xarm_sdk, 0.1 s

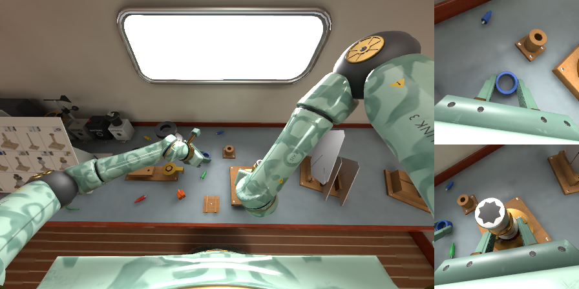R 369 -134 90, 58 -22 -79, -36 -93 0, 45. L 501 55 20, 37 -47 -80, -78 -63 0, 43. Base. Head 0 52. Camera 139 0 571, 62 0 -79, 0 -100 0
right.set_servo_cartesian([369.4, -133.6, 89.7, -180.0, -38.1, -21.2])
right.set_gripper_position(347)
left.set_servo_cartesian([500.9, 54.9, 19.5, 179.8, -36.7, -51.1])
left.set_gripper_position(331)
base.move(0.0, 0.0, 0.0)
head.move(-0.1, 52.0)

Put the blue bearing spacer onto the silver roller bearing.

right.set_servo_cartesian([369.8, -133.5, 88.6, -180.0, -38.1, -21.2])
right.set_gripper_position(463)
left.set_servo_cartesian([501.0, 54.9, 19.6, 179.9, -36.7, -51.1])
left.set_gripper_position(253)
base.move(-0.1, 0.0, 0.0)
head.move(0.0, 52.0)
